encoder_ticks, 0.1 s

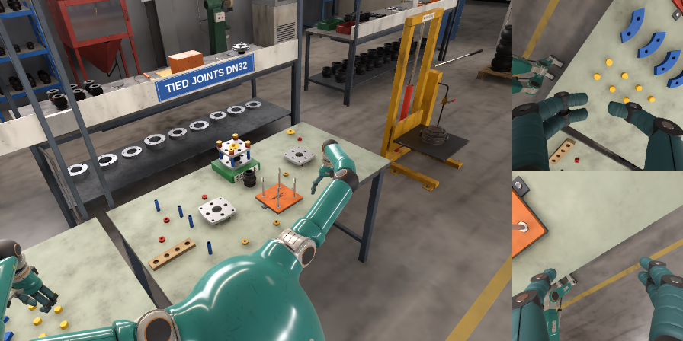R joints 11 106 -15 55 115 -82 85, 321 -745 88, -1 0 -100, -50 -87 0, 120, tips 0 -69 145, 12 68 147, -12 68 147. L joints 144 102 -115 100 -69 95 58, 423 439 227, 0 -1 -100, 81 59 0, 24, tips 0 22 129, 12 -20 130, -12 -20 131. Torso joints 441. Base. Camera -482 305 1111, 65 -51 -57, -64 -77 -5
2176,3249,1881,2670,3354,1118,3017,120,0,-69,145,12,68,147,-12,68,147,3686,3212,743,3186,1259,3128,2712,24,0,22,129,12,-20,130,-12,-20,131,441,0,0,2048

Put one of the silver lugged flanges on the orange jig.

2181,3245,1880,2665,3350,1116,3014,120,0,-69,146,12,68,147,-12,68,147,3688,3212,744,3189,1259,3129,2716,25,0,22,130,12,-20,130,-12,-20,130,441,-1,-4,2052
